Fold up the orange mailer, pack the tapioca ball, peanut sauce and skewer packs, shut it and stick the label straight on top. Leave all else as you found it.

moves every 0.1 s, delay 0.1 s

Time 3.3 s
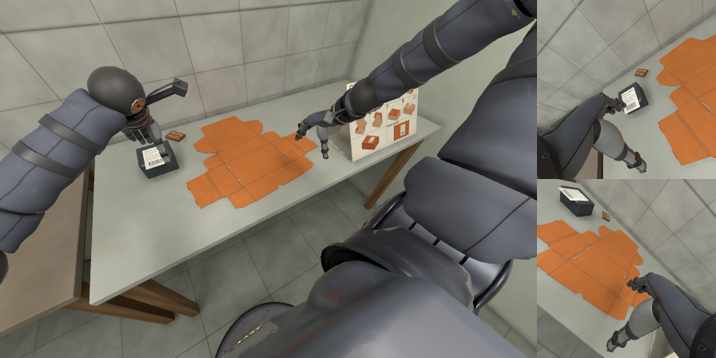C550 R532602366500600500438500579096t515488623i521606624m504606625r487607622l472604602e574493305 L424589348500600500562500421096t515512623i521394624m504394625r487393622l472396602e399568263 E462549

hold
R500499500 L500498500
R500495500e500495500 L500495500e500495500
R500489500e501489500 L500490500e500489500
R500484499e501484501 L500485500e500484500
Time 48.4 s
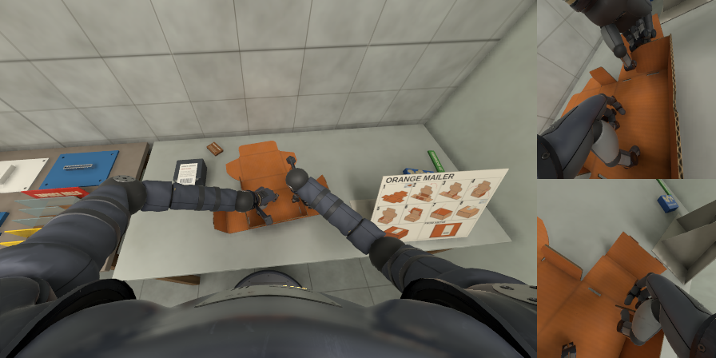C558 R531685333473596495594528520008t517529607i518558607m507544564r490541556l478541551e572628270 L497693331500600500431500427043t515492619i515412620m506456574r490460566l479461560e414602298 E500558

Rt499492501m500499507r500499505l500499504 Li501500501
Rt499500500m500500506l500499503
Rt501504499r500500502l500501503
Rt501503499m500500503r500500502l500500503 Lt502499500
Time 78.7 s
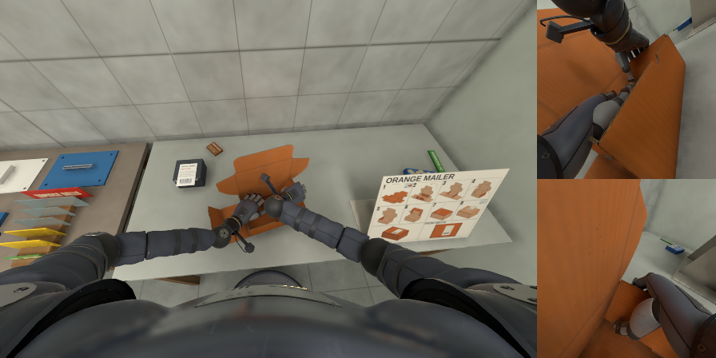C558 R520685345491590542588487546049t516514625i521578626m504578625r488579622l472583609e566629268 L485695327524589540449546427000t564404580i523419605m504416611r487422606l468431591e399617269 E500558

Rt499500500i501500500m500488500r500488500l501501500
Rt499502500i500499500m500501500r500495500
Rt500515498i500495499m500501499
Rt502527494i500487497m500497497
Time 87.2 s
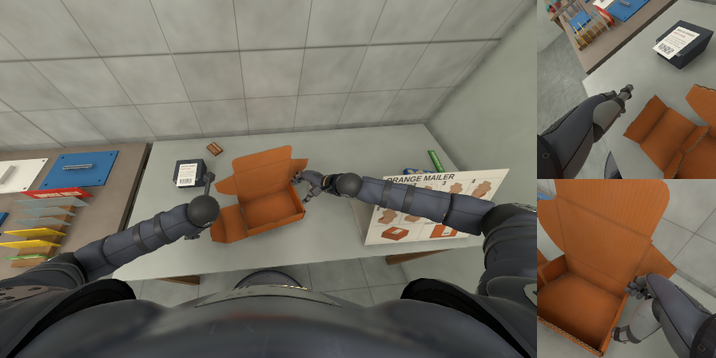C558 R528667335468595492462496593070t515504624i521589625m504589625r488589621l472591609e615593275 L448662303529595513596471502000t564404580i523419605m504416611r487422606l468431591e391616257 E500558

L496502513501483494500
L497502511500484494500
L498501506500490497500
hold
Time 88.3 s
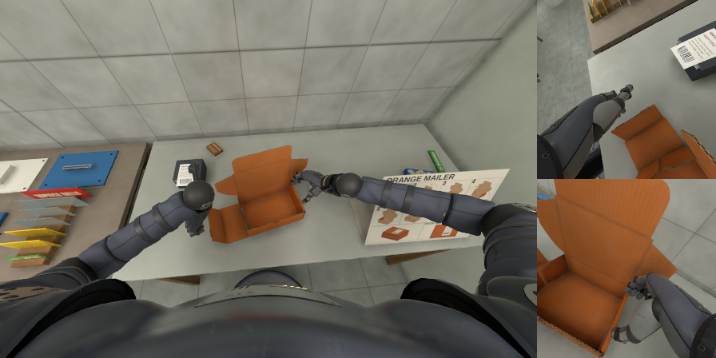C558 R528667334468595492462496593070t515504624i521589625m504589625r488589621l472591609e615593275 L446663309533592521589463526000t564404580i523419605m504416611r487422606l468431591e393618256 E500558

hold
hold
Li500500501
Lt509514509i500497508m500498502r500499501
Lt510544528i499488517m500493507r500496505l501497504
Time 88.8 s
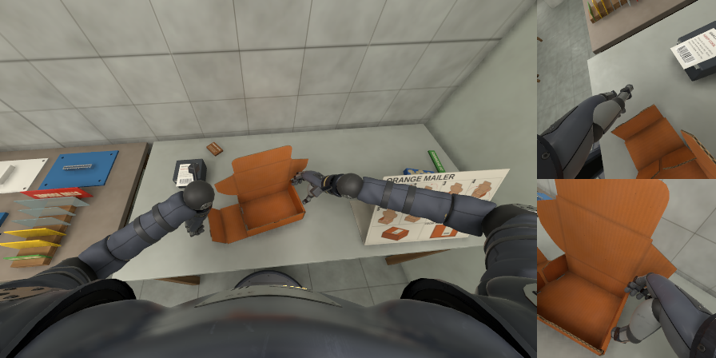C558 R528666334469595492462496593070t515504624i521589625m504589625r488589621l472591609e615593275 L446663309533592521589463526000t566406582i523418608m504416612r487422606l468431591e393618256 E500558

Lt489574541i498480517m500487510r500485512l502487512
Lt449590535i498478509m500481511r500480513l503473513
Lt444568518i499491503r500477509l503470506
Lt463535503i500498500l502478498
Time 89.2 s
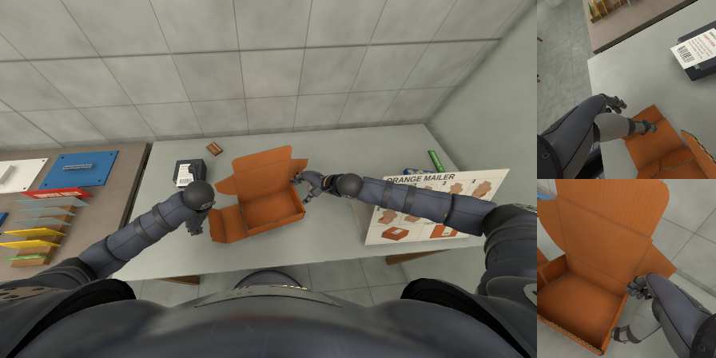C558 R528666334469595492462496593070t515504624i521589625m504589625r488589621l472591609e615593275 L446663309533592521589463526087t533497626i521393624m504396625r487400621l471404605e393618256 E500558

Lt489516497i500501501m500498501l501492498
Lt493506498i500497499l501498499
L500501500
R500505500 L504509501500500498500
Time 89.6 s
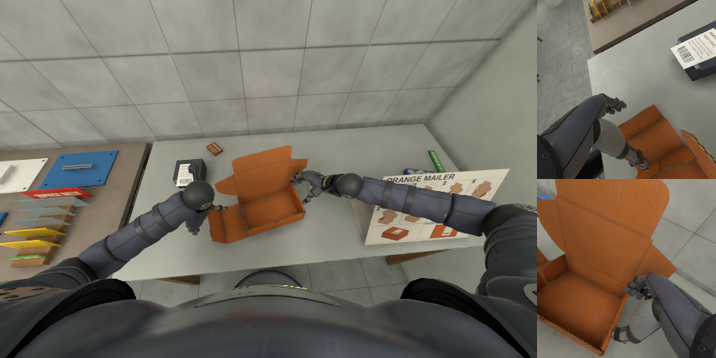C558 R528666334468595492462496593070t515504624i521589625m504589625r488589621l472591609e615593275 L446663309533592521589463526096t517512623i521394624m504394626r487393621l472396602e393619256 E500558

R500511500 L508519502501500495500e501502496
R500513500 L511524503503501492500e498501492
R500512500 L510526503504501489500
R499510499 L509526502504501487500
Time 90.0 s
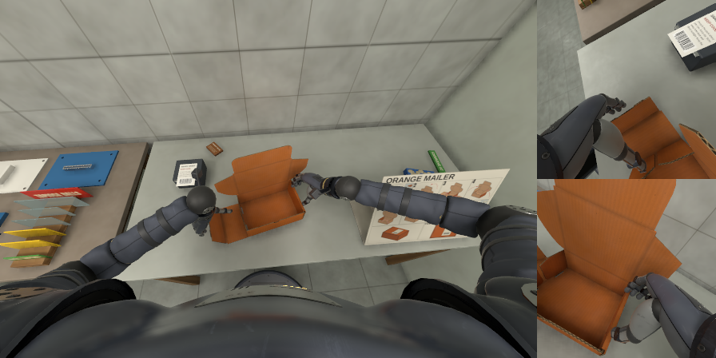C558 R528671334468595492462496593070t515504624i521589625m504589625r488589621l472591609e614595274 L451673310543587524584452523096t515512623i521394624m504394626r487393621l472395602e393619252 E500558

R499508499 L508524502505502486500e496502479
R500509499 L507521502505502486500e499504476
R500511499 L506519502504501487500e500503479
R501512498 L506512502503501491500
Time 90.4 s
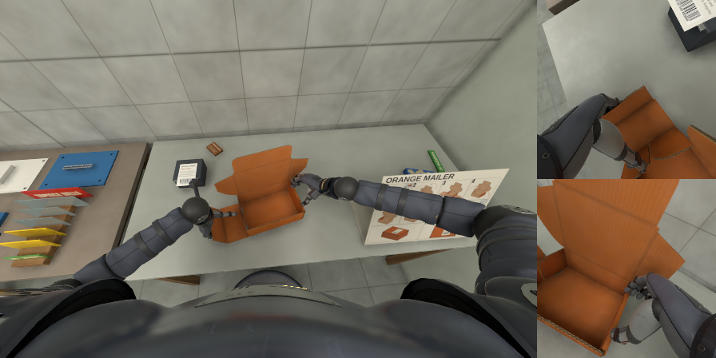C558 R528672335468594491462496592072t516503624i521589625m504589625r488589621l472591609e613596276 L455682311561574528573434518096t515512623i521394624m504394626r487393621l472395602e392621244 E500558

L506505502502501496500
Rt499503501m499500500 L507502502
L508501502500500499500r501500500
R500512498t498503501 L507496503m499499500
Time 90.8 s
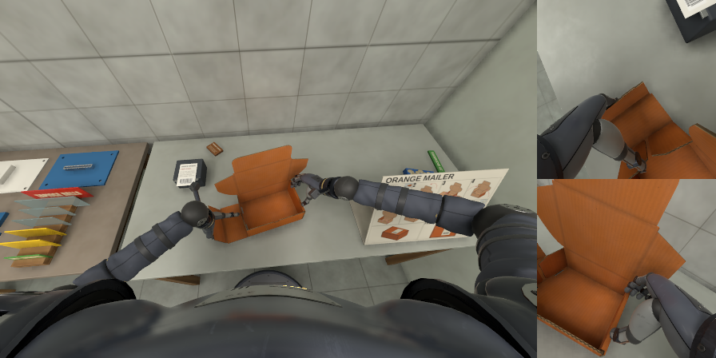C558 R528672335469594491462496592071t516503624i521589625m504589625r488589621l472591609e613595276 L457683312563572529571431516096t515512623i521393624m505394625r487393621l472395602e393621243 E500558

Rt498503501 L506490503
Rt498504501 L507483503i500502501
L509478503i500503501
Rt497505500 L512477504m500503500
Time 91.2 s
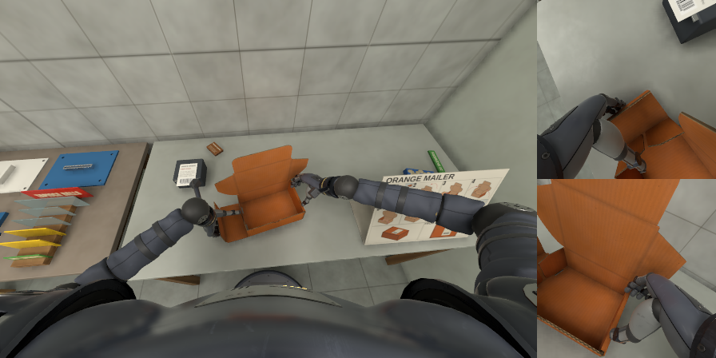C558 R528672335469595490462497592072t516502625i521589625m504589625r488589621l472591609e613595277 L460677313563572529571431516096t515512623i521392623m504391625r488393621l472395602e394621244 E500558

Rt498503500i500499500 L515477506i500504502m500504501
Rt499507500i500496500m500498500 L518479507i500503501m500505501
Rt499511500i500495500m500497500 L518483507
Rt499509500i500497500m501498500 L507492504499500501500m499506501
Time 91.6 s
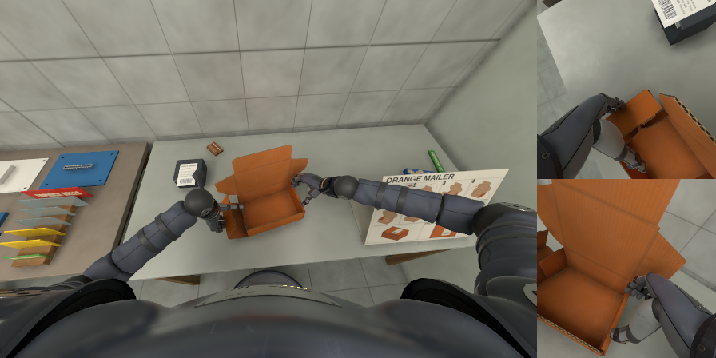C558 R528672335469595490462497592070t516503624i521586625m504589625r488589621l472591609e613595277 L465668315563572529571431516096t515512623i521394624m504390624r488393621l472395602e398623249 E500558

Rt499507500i500501500 L493502500499499503500e496497503
Rt499505500 L483513497499499504500m499506501
Ri500502500m500500501 L479520495499500503500i500499500m500504501
Rt498504501i500502500 L483522495499500500500
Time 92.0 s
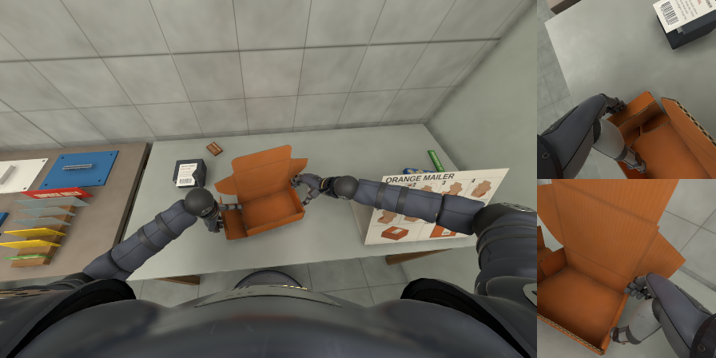C558 R528672335469594490462497592069t517503624i521586625m504588625r488589621l472591609e613595277 L459672313559576528574436518096t515512623i521396625m503397626r488393621l472395602e394622247 E500558

Rt498503501 L490521498501500497500m501499500
Rm500501500 L495515500501500497500i500499500m501497500
hold
Rt498503500i500501500 Lm500498500
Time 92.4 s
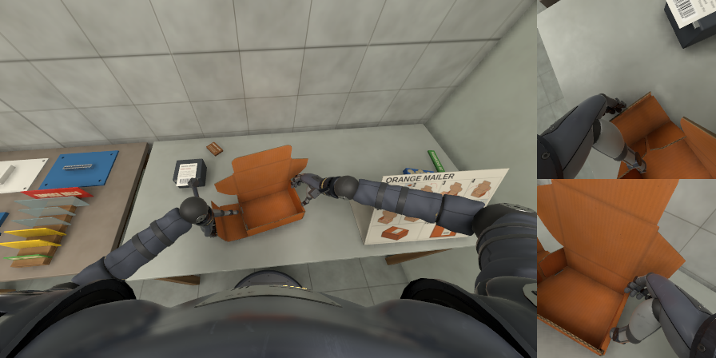C558 R528672335469594490462497592070t517503624i521588625m504588625r488589621l472591609e613595277 L456678312561573529572433517096t515512623i521395624m504395626r488393621l472395602e392621244 E500558

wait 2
Rt498503501
hold
L500501502
hold
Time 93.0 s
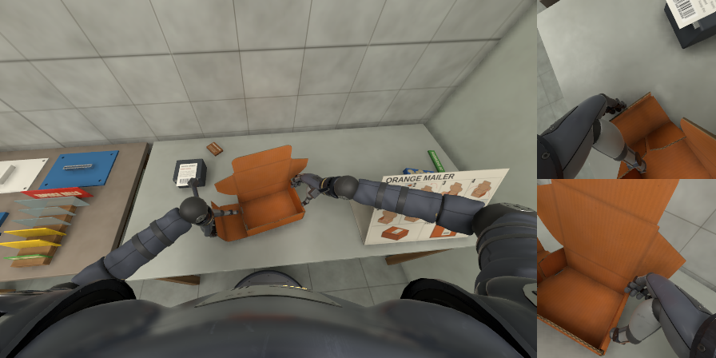C558 R528672335469594490462497592071t517503624i521589625m504588625r488589621l472591609e613595277 L456678312561574529572433517096t515512623i521395625m504394626r488393621l472395602e392621244 E500558

hold
L508504504500500498500
L514505506501500497500
L514497505502500498500
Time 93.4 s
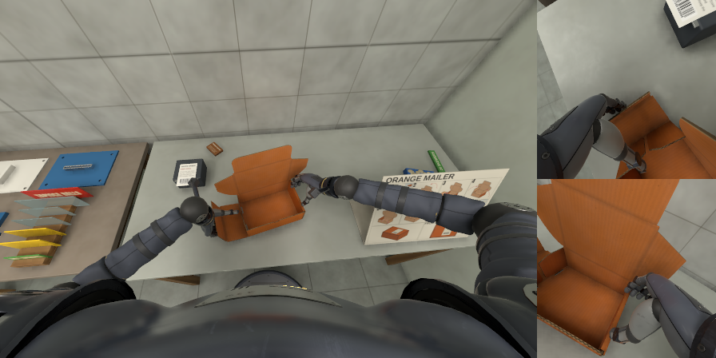C558 R528672335469594490462497592071t516503624i521589625m504588625r488589621l472591609e613595277 L459679313563572529571432517096t515512623i521395624m504394626r488393621l472395602e395622244 E500558

L512488504503500499500
L512485503503501499500
L513485503503501498500
L513486503504501497500i500502501e510506493
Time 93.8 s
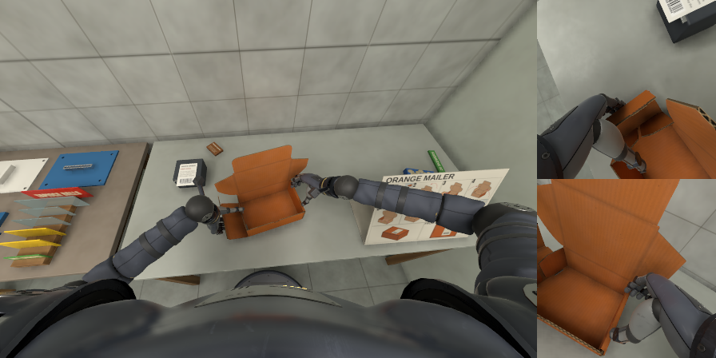C558 R528672335469595490462497592071t516503624i521589625m504588625r488589621l472591609e613595277 L464674314564570532570430513096t515512623i521393624m504394626r488393621l472395602e397623245 E500558

L513488504505501496500e510507491
L514490503505501496500
L514491504505501496500i500503501
L515494504504501495500
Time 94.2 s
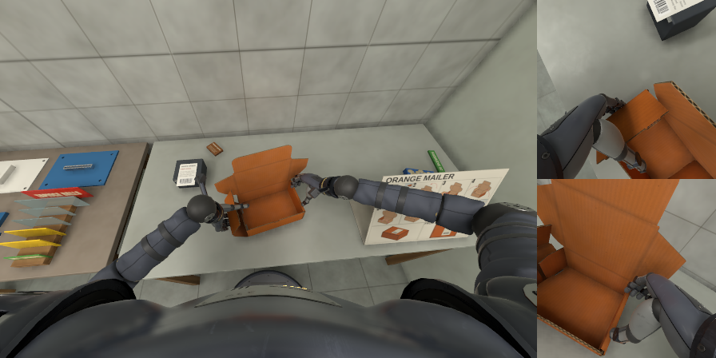C558 R528672335469594490462497592071t516503624i521589625m504588625r488589621l472591609e613595277 L469669316567565536567426508096t515512623i521393624m504394626r488393621l472395602e400626243 E500558

L515496504504501495500t500497501i500502501r500505500l500503502e509505494
L514498503505501496500t500489501i500501500r500513500l500509505e510505493
L513499504505501496500t500489501r500513500e507504495
L507502503t500488500i500499500r500507500l500509504
